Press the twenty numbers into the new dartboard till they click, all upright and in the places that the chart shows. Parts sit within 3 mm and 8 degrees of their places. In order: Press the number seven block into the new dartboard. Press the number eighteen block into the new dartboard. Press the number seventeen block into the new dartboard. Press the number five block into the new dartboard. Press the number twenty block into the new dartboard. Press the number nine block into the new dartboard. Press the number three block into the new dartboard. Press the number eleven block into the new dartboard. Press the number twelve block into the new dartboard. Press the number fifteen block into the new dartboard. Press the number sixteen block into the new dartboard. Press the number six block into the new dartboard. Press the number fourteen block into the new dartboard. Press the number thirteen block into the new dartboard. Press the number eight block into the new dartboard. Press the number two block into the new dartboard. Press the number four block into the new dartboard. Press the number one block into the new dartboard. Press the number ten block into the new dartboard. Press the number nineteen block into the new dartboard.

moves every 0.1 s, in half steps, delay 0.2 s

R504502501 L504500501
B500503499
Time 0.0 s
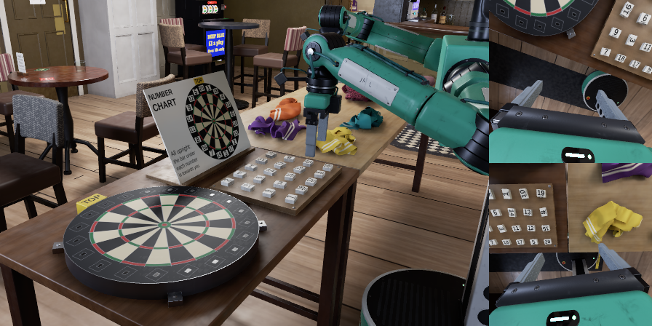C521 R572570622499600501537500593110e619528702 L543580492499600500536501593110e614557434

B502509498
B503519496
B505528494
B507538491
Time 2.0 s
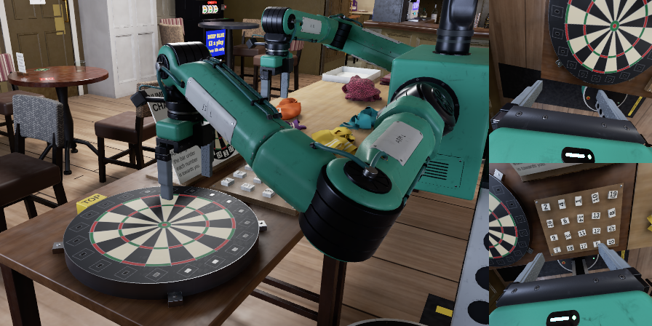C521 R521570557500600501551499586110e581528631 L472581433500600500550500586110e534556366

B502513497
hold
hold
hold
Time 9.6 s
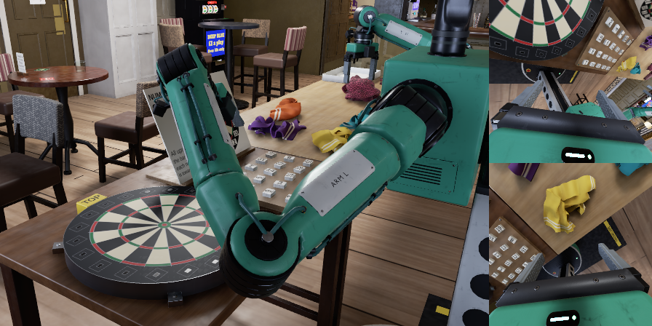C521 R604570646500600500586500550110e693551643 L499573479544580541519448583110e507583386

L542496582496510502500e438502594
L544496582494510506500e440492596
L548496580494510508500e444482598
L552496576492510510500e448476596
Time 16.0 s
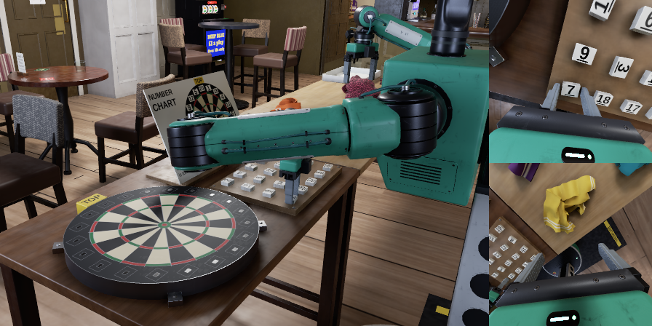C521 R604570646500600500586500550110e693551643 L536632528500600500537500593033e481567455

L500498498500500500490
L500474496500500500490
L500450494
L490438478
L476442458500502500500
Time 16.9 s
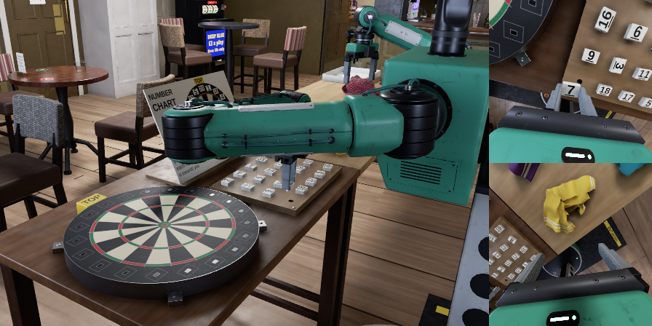C521 R604570646500600500586501550110e693551642 L529617519500600500538500592033e481556437

L442500406498504500500
L442502406498504500500
L442502406500504502500
L442502406500504502500
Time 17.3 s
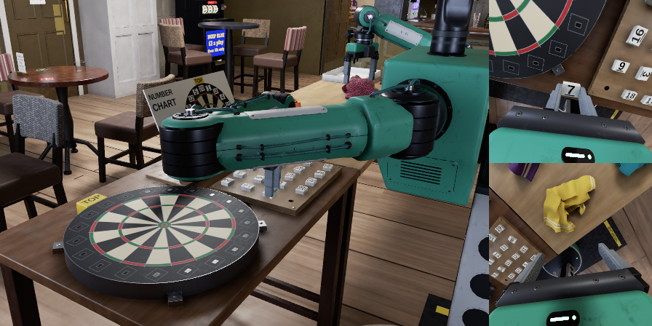C521 R604570646500600500586501550110e693551642 L517616500501600500541500591033e488555408

L442502408500504500500
L442502408498504500500e562494412
L442500408e562492424
L440500408500504502500e562494432
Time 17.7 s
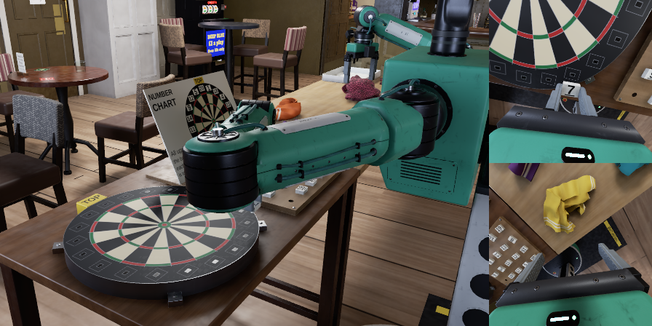C521 R604570646500600500586500550110e693551642 L505616480501600501544499590033e503555384

L442502408500504500500
L442502408498504500500
L442502406498504500500
L442502410
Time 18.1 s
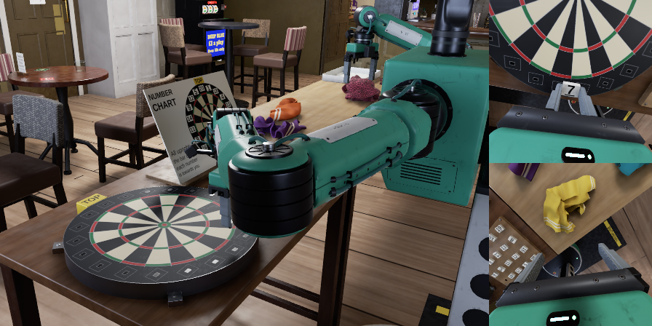C521 R604570646500600500586500550110e693551643 L493616461501600501546499589033e519554369

L448506416500504502500
L456512426
L466518442498504500500
L474522460
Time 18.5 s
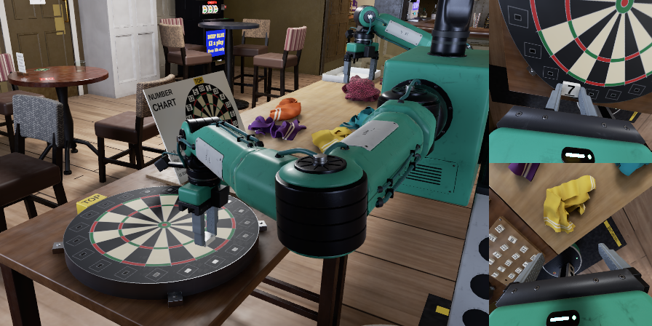C521 R604570646500600500586500550110e693551643 L481617443500600500549499587033e530554361

L486524480
L498524492500500502500
hold
hold
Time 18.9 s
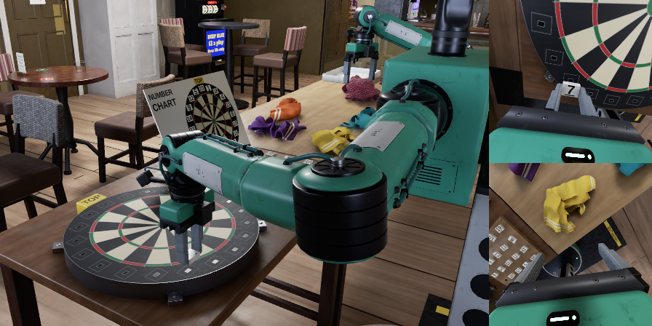C521 R604570646500600500586500550110e693551643 L476621436501600500550500587033e532553360

L502500500
hold
hold
hold
L502502500
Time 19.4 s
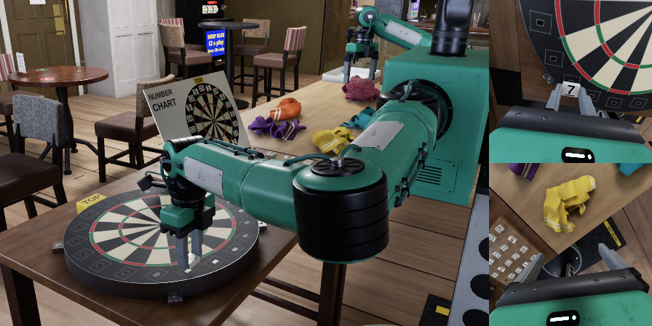C521 R604570646500600500586500550110e693551643 L476622436500600500550500587033e532553360

hold
L502502500
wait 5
L500502500
L498506500
L496510502500498500500
L496512502
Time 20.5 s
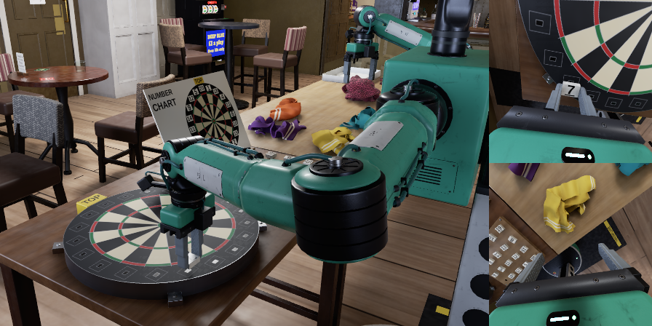C521 R604570646500600500586500550110e693551643 L476622436500600500550500587033e531553361

L500512500
L502512498
L502512498
L502512498
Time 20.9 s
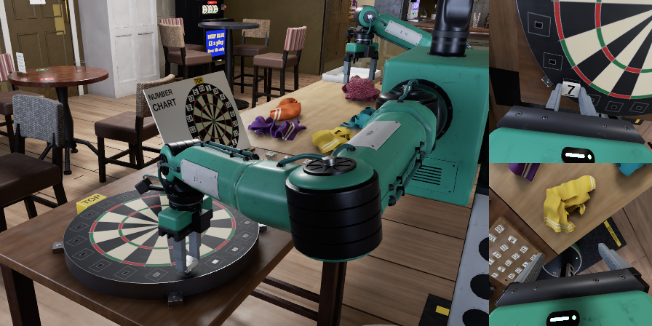C521 R604570646500600500586500550110e693551643 L475625437500600500549500587033e530554361

L502514500
L502514500
L502516500
L502520498
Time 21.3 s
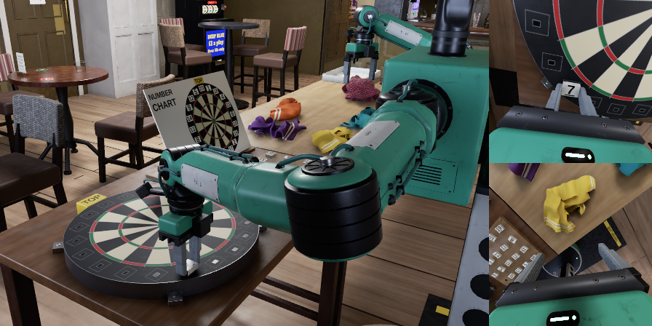C521 R604570646500600500586500550110e693551643 L475626437500600500549500587033e530554361

L502524498
L500502498500500500500
hold
hold
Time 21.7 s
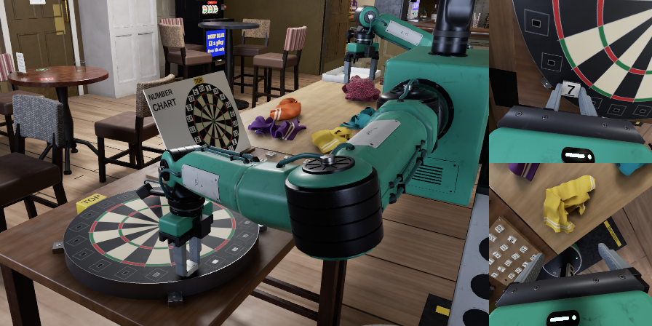C521 R604570646499600500586501550110e693551643 L475627437500600500549501587033e530554361

R504500498 L502502500500500500500
hold
hold
L502500500
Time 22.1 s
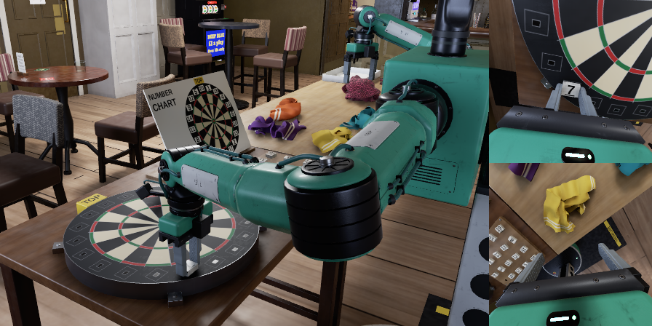C521 R604570646500600500586500550110e693551643 L475627437500600500549500587033e530554361

L502498500
hold
hold
L502500500
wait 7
L502500500500500500513
hold
hold
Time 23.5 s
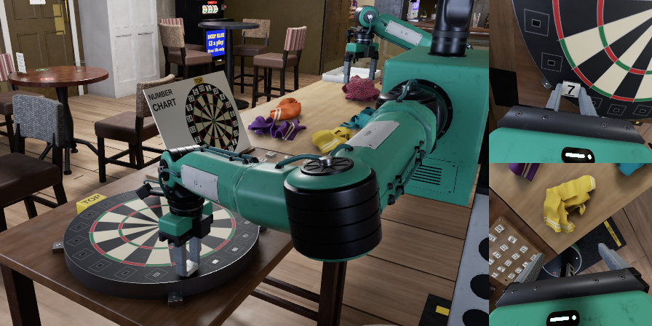C521 R604570646500600500586500550110e693551643 L475627437500600500549500587033e530554361

L502502498
L502498498
L502476498
L506458502
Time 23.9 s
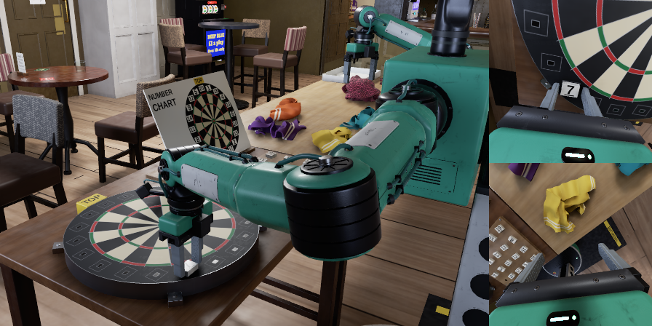C521 R604570646500600500586500550110e693551643 L475626437500600500549500587046e530554361

L518458522
L534470546
L548482570
L558490584
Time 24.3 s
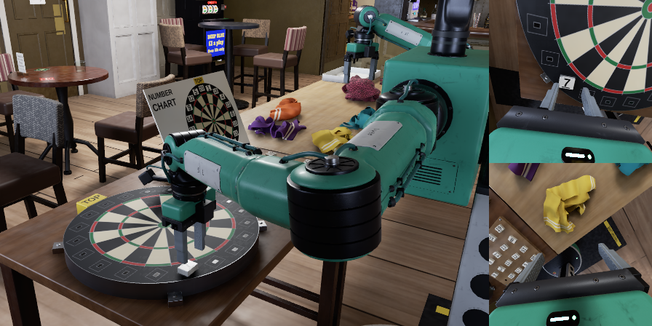C521 R604570646500600500586500550110e693551643 L479619442500600500549500587046e529553362

L562496590502498500500
L562500590
L562500590
L564500592e410506584
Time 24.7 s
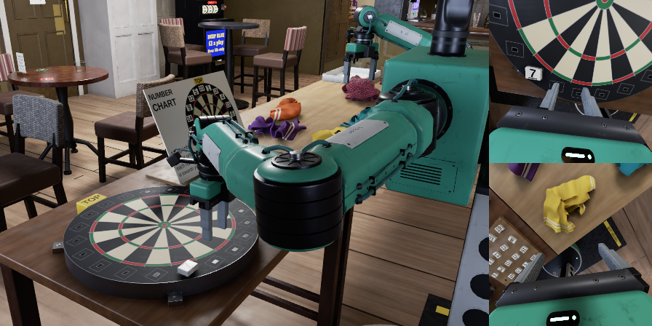C521 R604570646500600500586500550110e693551643 L490617460500600500548500588046e518555370

L564500592
L562500592500498500500
L564502590
L564502590
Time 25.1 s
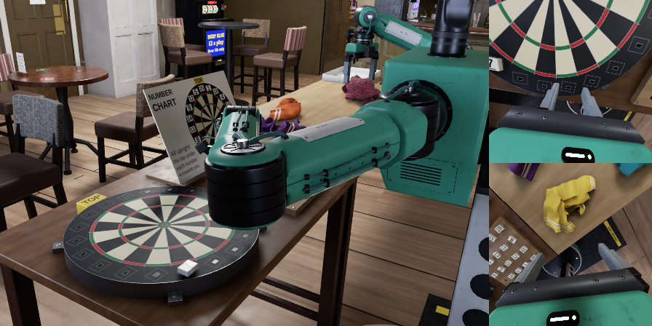C521 R604570646500600500586500550110e693552643 L505617482500600500548501588046e501556386

L562500592
L562500592502498498500e440512632
L562500590e450508632
L564500590e459506640
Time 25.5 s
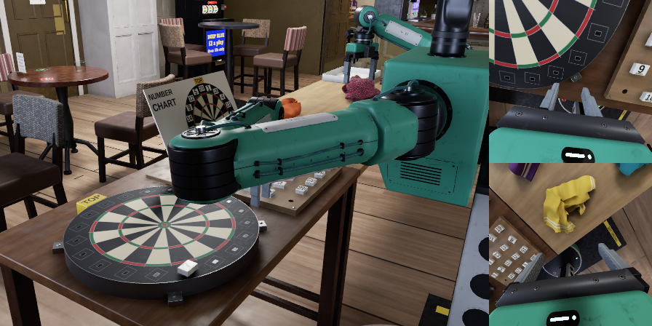C521 R604570646500600500586500550110e693552643 L516617499500600499547500588046e487558411

L564502590502500500500
L562500590
L562500590502498500500
L562502590
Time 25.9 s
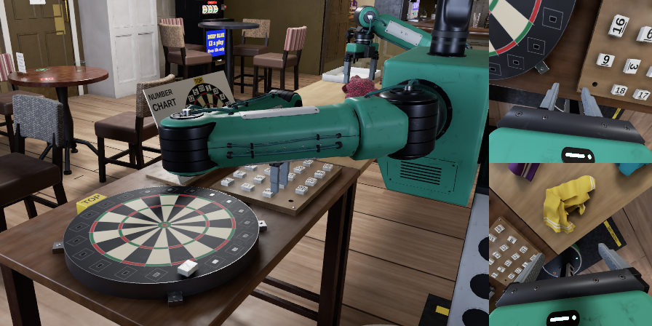C521 R604571646500600500586500550110e693551642 L528617518500600500547500588046e480560440

L560506588
L558512582e516514612
L546520566e516516584
L534526546e514520556
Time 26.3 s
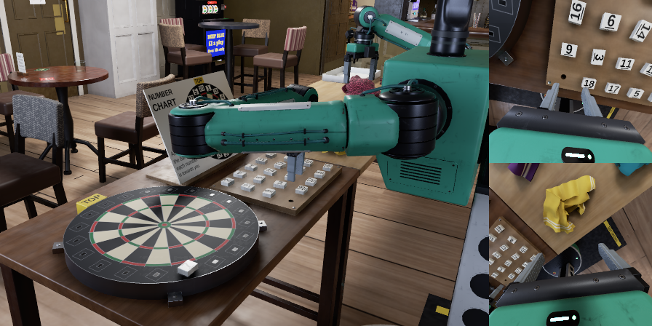C521 R604571646500600500586500550110e693551642 L540618537500600500546500589046e482562466

L518530520e508520524
L506526504e504520504
L500518498e500514494
Le500512494
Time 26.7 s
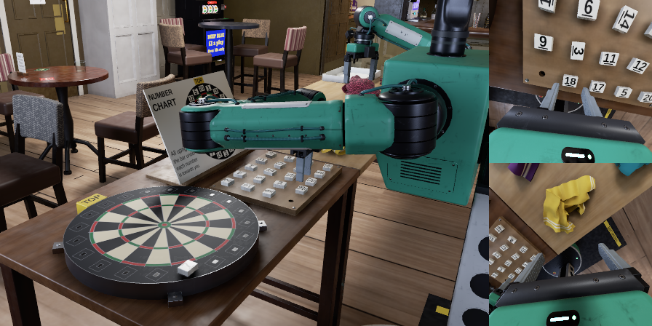C521 R604570646500600500586500550110e693551643 L545623544500600500546500589046e484565475

L502504498
hold
hold
hold
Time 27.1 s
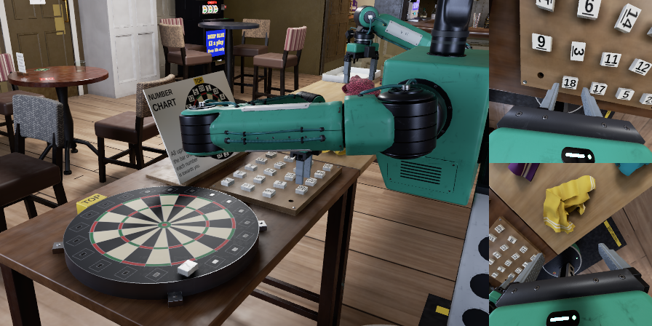C521 R604571646500600500586500550110e693551642 L545624544500600500546500589046e484566474

hold
hold
L500500496
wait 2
L502504496500498500500
L500520496
L498536496
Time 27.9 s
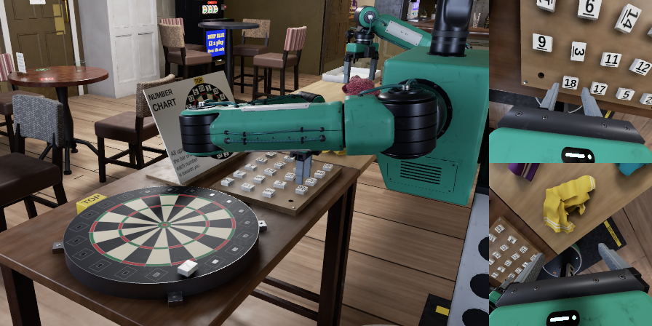C521 R604570646500600500586500550110e693551642 L545624543500600500546500589046e484566474

L498536496
L500526496
L502518496
L502512498
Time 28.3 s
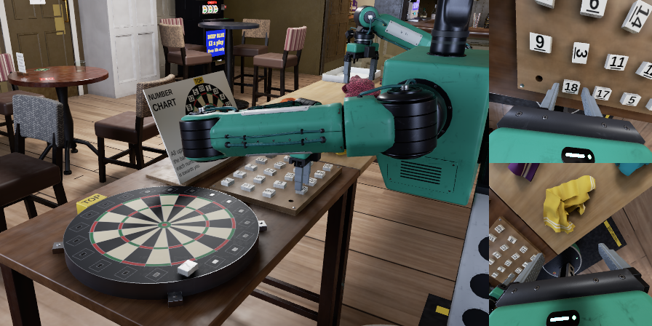C521 R604570646500600500586500550110e693551642 L544630543500600500545500589046e484570473

hold
hold
L502500496500500500460
L502500496500500500460
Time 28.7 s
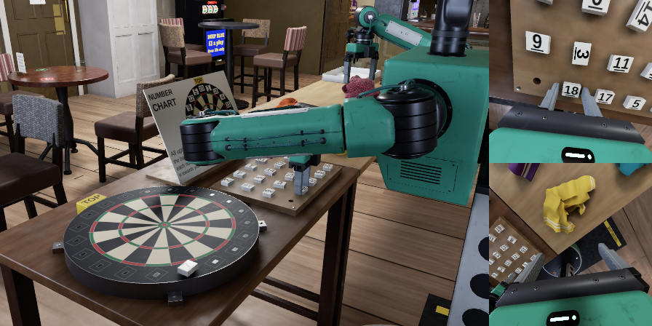C521 R604570646500600500586500550110e693551642 L544632543500600500545500589046e485570473

L502502498500500500462
hold
L502496498
L502474496
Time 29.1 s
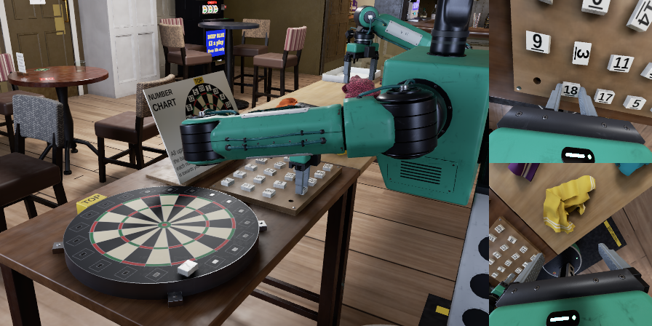C521 R604570646500600500586500550110e693551642 L544632543500600500545500589033e485570473

L498450496
L478440494e490460482
L452444492
L424458486
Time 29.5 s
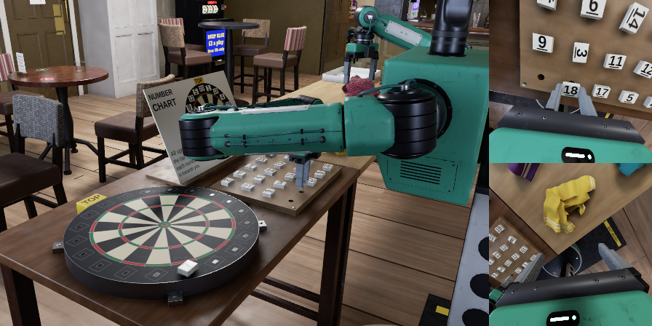C521 R604571646500600500586500550110e693551642 L541622542500600500545500589033e484565472

L404472484
L396486482500502502500
L394494482
L394500482
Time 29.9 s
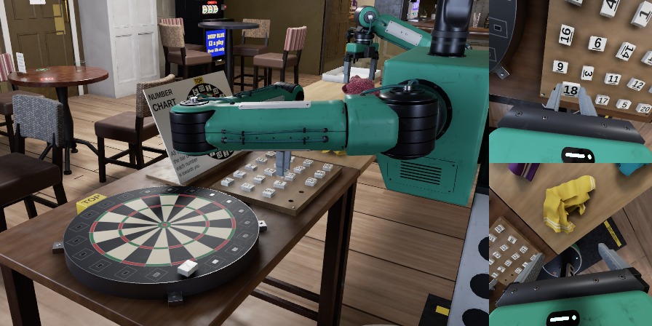C521 R604570646500600500586500550110e693552643 L521616539500600500546500589033e481560458

L394500482500502500500e498496448
L394502482e500496460
L392502482e500496464
L394502482
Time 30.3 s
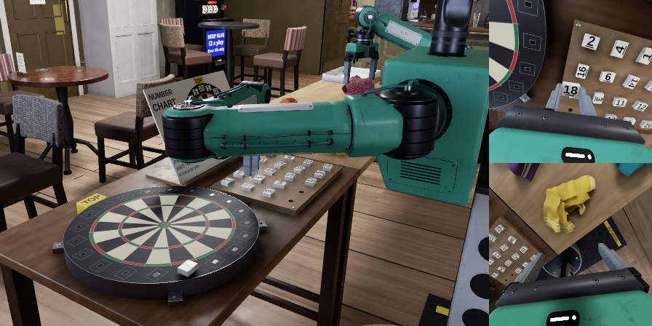C521 R604571646500600500586500550110e693551642 L499616536501600500547500588033e480558446

L392500482500502502500
L394500482
L394502482
L394502482
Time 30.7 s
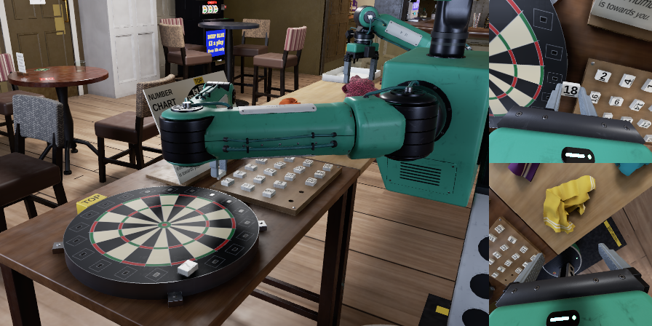C521 R604570646500600500586500550110e693552643 L479616533500600500548500588033e480558439

L392502482500502500500e500502512
L394502484e498498524
L396502484
L404506484500502502500
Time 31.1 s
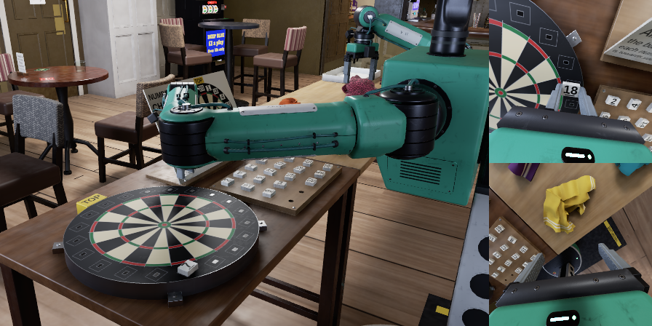C521 R604570646500600500586500550110e694551642 L456616530501600500549500587033e480557438

L414506486
L436516488
L456520492
L478524496
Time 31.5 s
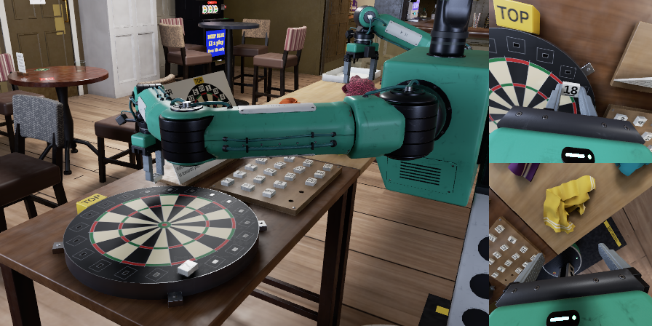C521 R604570646500600500586500550110e693552642 L438618527501600500549500587033e480558442

L494524498
L502516498
hold
L502500498
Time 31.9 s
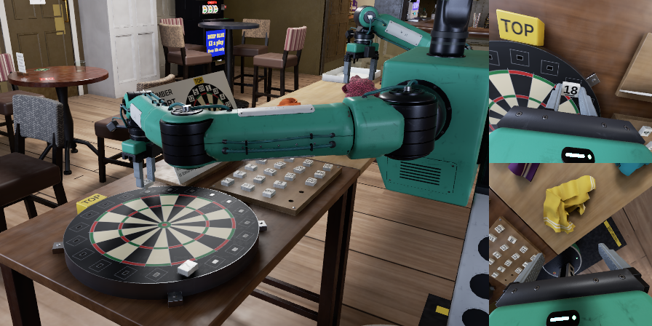C521 R604570646500600500586500550110e693552642 L435622526500600500549500587033e480560443

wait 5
L502502500500502500500
L504506502
L506508506500504500500
L506510504
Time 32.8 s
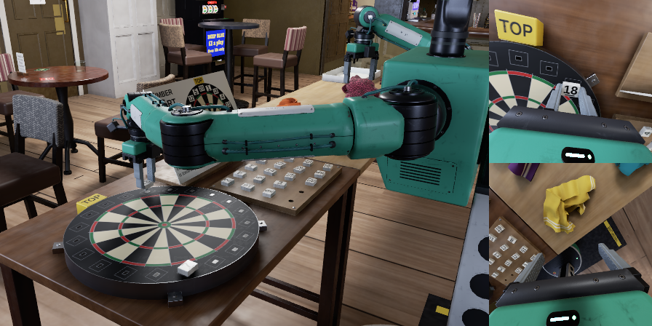C521 R604570646500600500586500550110e693552642 L435622527500600500550500586033e480560444

L504512500
L502514498
L502512498
L502512498
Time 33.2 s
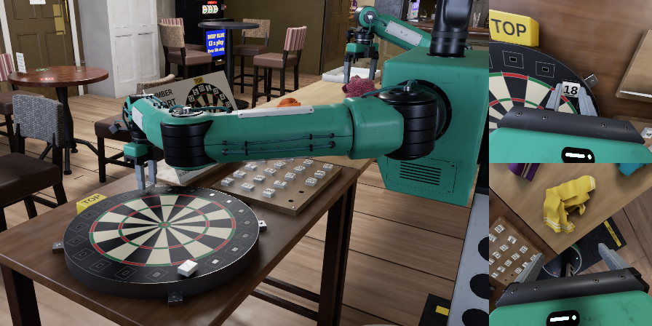C521 R604570646500600500586500550110e693552642 L436625528500600499551500586033e480561444

L502514498502500500500
L502514498
L502516498
L502520498
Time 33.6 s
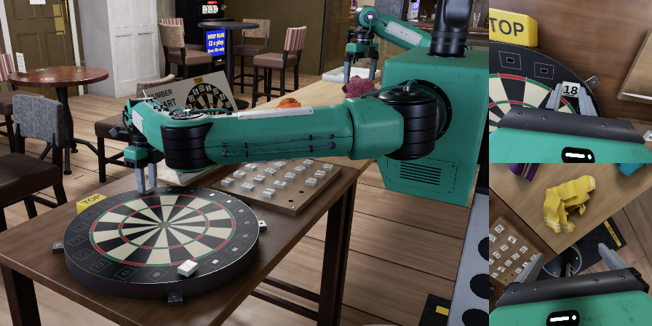C521 R604570646500600500586500550110e693552642 L436626528500600500551500586033e480562444

L502524498e500510528
L502530498
R498502498 L500502498
hold
